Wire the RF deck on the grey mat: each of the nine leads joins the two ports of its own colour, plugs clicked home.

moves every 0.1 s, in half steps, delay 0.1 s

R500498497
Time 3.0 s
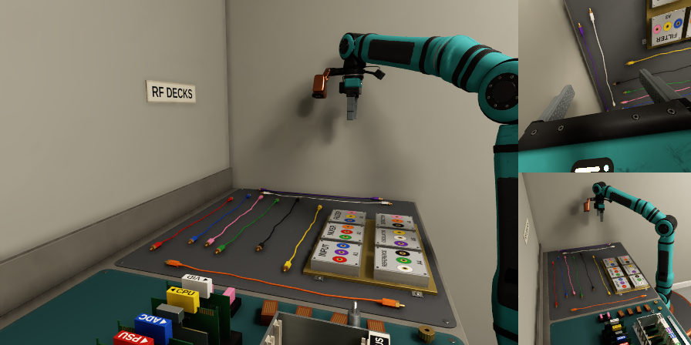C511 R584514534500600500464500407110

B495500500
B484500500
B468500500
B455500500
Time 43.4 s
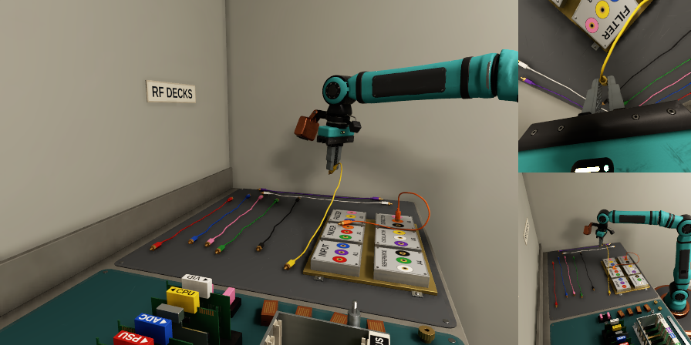C511 R560551497496600505420500439012

R518510446469446468500
R519520444473446465500
R519528447479452468500
R516530454486462473500
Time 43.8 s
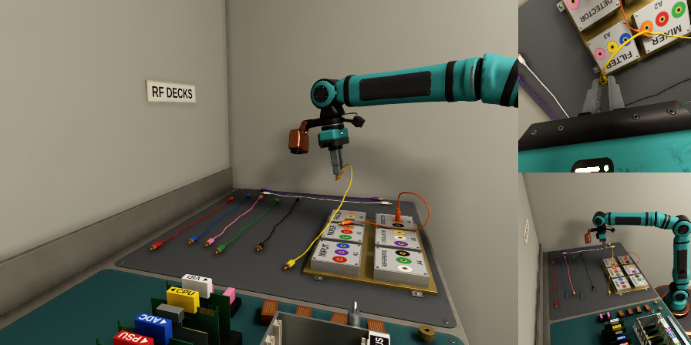C511 R563553487517598489446500416012

R512520469493478483500
hold
hold
hold
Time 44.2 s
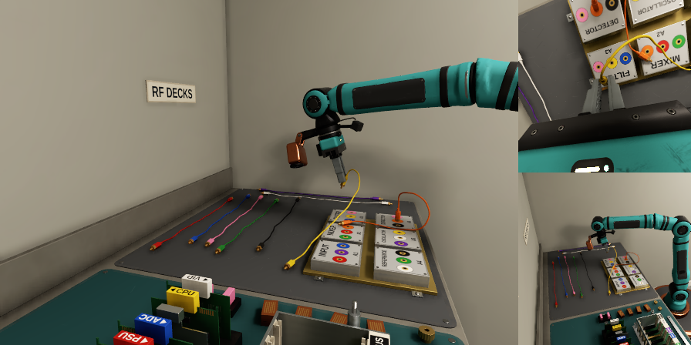C511 R565557482528595487458500409012

R508500487493500483500
R516504474484500467500
R520512463481500460500
R524524461480500462500
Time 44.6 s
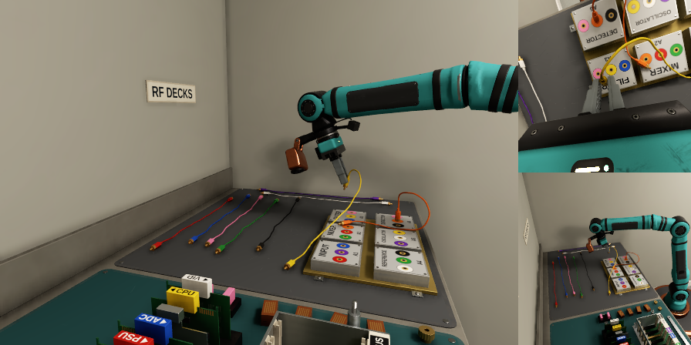C511 R566558480539590482458499409012

R518550470485500469500
R508576484489500474500
R501576494493500483500
R500558497
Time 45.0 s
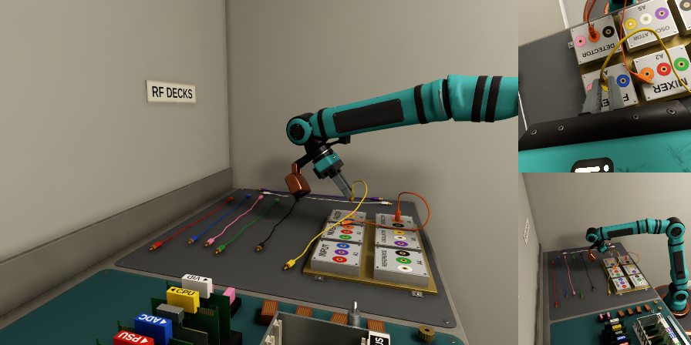C511 R569568475556579474458499409012

R502534499
R503524498
R503520498
R502520496
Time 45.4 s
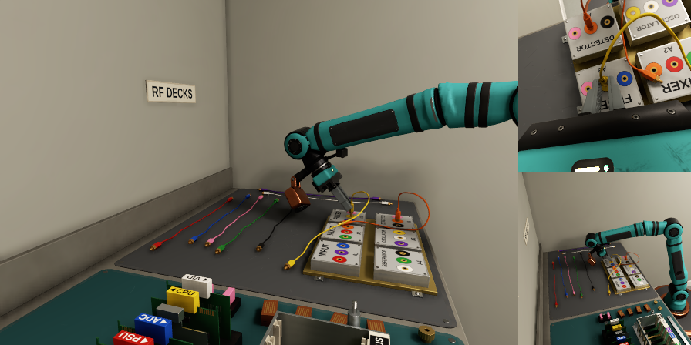C511 R569576475557578473458499409013

R505520496
R505524496
R506520495
hold
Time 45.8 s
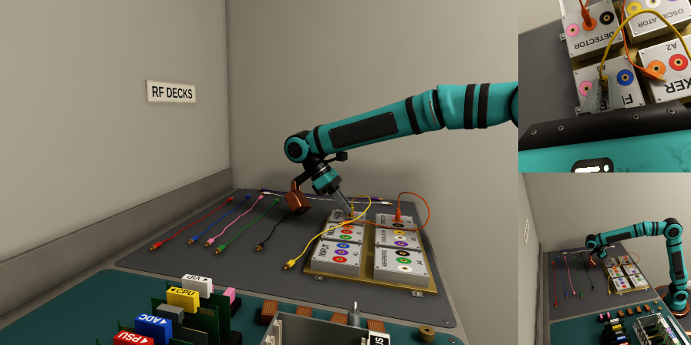C511 R569578475557577473458499409012

hold
R502506496
R500498497
R500496497
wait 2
R500496497500500500510
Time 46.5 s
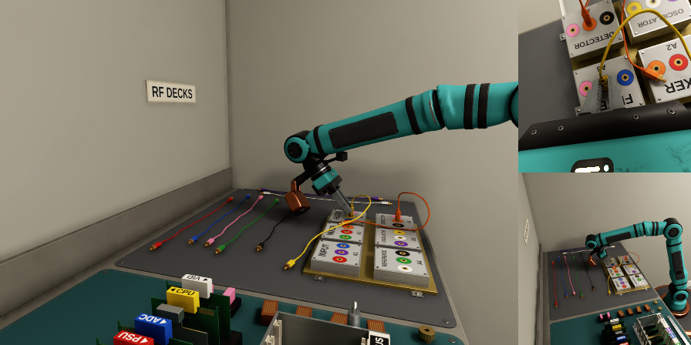C511 R569578475557578473458499409012

R500496497500500500509
R500496497
hold
hold
hold
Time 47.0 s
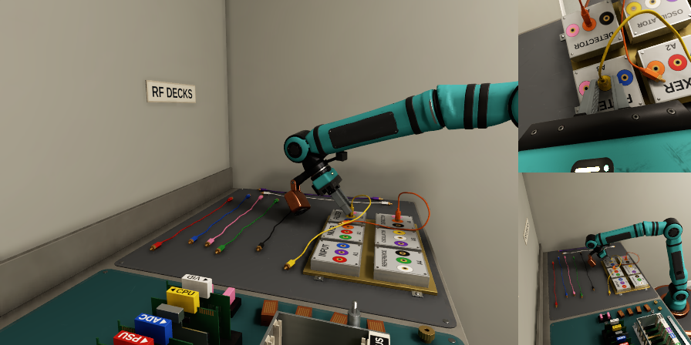C511 R569577475557578473458499409021

R485476506
R465456513501500502500
R440448526503500508500
R428448530507500517500
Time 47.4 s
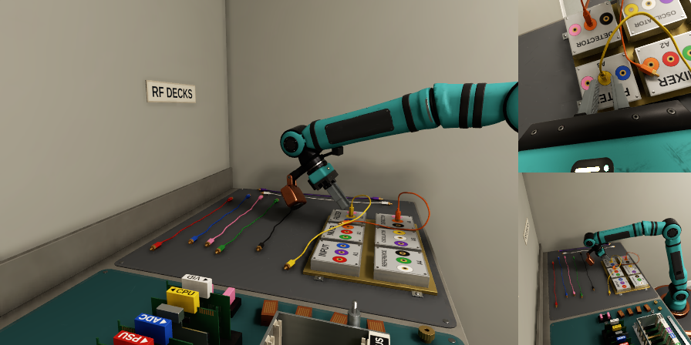C511 R565573477556578473458499409021

R441426525513502532500
R460404506521498546511
R466414460519482550500
R455448417517464547500
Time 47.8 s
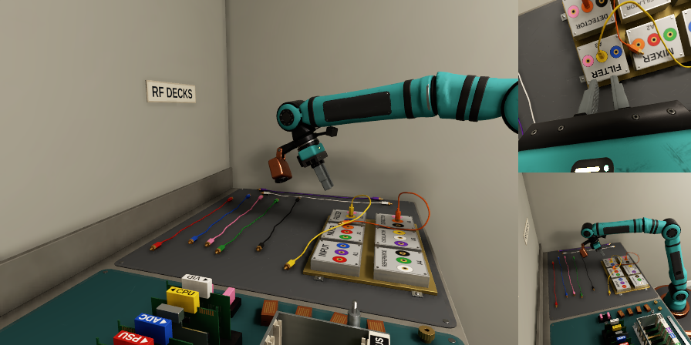C511 R554557480535592484461498408032

R446480394513452542500
R448490397510448542500
R455494407504446544500
R459496416502446543500
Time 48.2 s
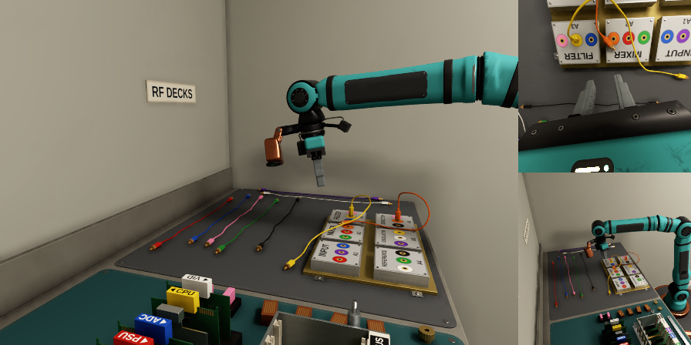C511 R544555463515599497489499401032

R463498421497448544500
R464498422494448543500
R464498422489448543500
R464496422486448542500
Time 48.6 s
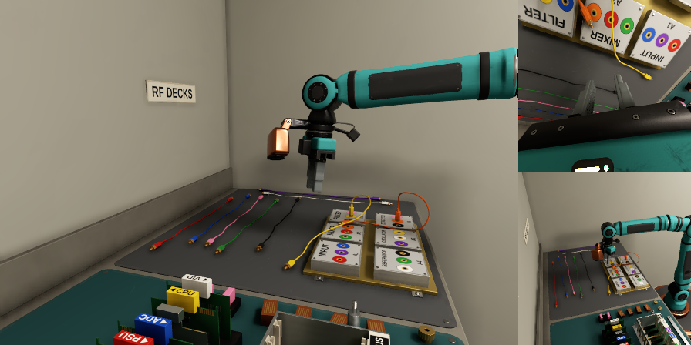C511 R537554449489599496524499403032

R464498425482448540500
R465500424479448540500
R464510422477448536500
R464524422474448536500
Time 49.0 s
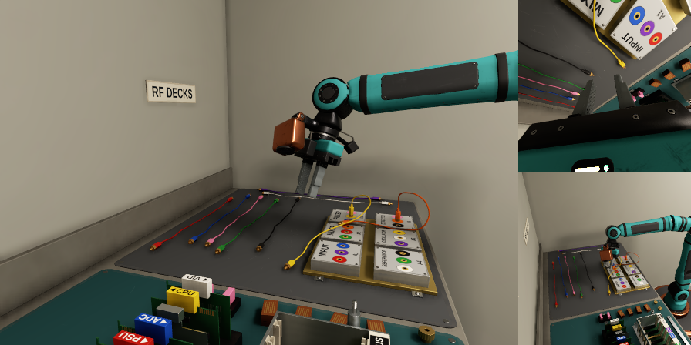C511 R530555434469592478555499416032

R464552422471450531500
R466578426471454528500
R474584440475464520500
R485570459482474513500
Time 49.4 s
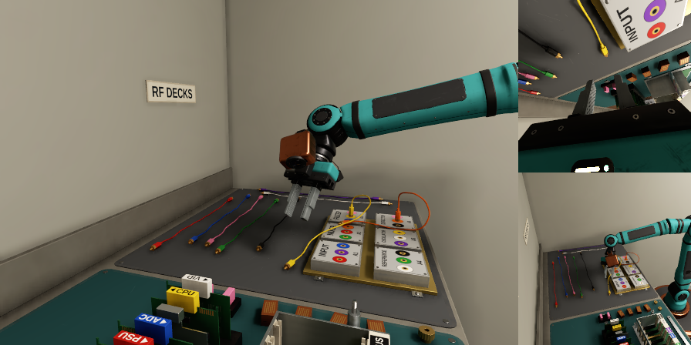C511 R522567419463578450580500440032

R495542479
R499518491
hold
hold
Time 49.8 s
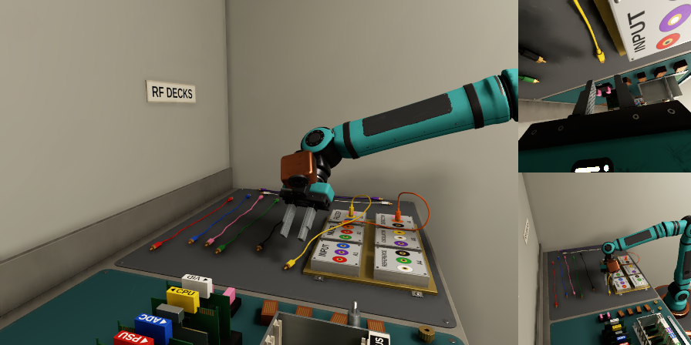C511 R521573417464575445583499444032

hold
R497550492500498503500
R493594487
R493592487
R498548494498500501468
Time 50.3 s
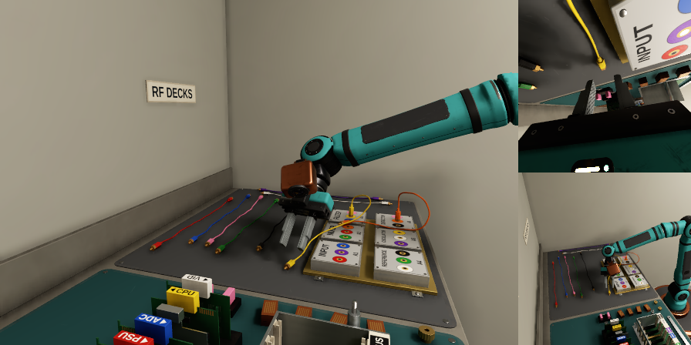C511 R520581416463575445584500445032

hold
R503500500
hold
hold
hold
